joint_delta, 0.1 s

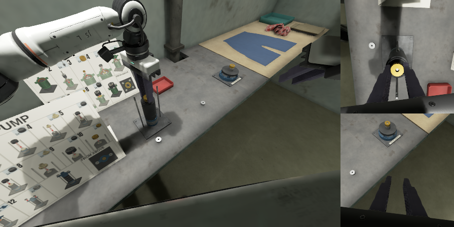R joints 75 96 -52 132 -104 88 59, 409 -446 282, 52 -23 -82, -41 -91 -1, 28. L joints 92 11 -83 76 -90 97 -166, 503 23 186, 0 0 -100, 78 63 0, 29. Torso joints 387. Base. Camera 144 -12 528, 60 -10 -79, -16 -99 0

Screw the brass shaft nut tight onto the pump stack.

R500499500500500501501500 L500502500501500500497515 B500500500
